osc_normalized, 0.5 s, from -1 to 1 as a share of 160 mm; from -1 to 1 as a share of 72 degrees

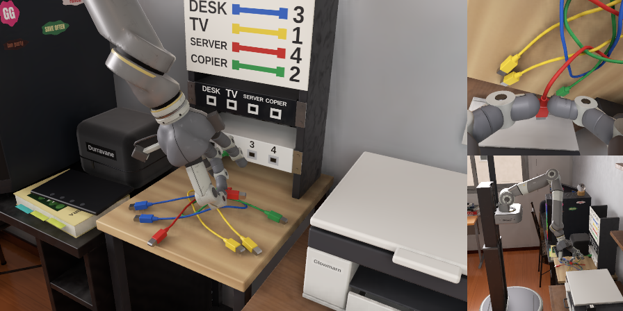R 510 -337 86, 31 -33 -89, 86 49 12, 7, tips 0 -18 158, 30 95 176, 0 12 160, -30 94 176. Camera -58 -725 495, 76 49 -44, 54 -84 0

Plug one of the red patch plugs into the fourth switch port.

[0.345, -0.031, 0.050, -0.008, -0.033, 0.612, 1.00, 0.000, 0.000, 0.000, 0.000, 0.000, 0.000, 0.000, 0.000, 0.000, 0.000, 0.000, 0.000]
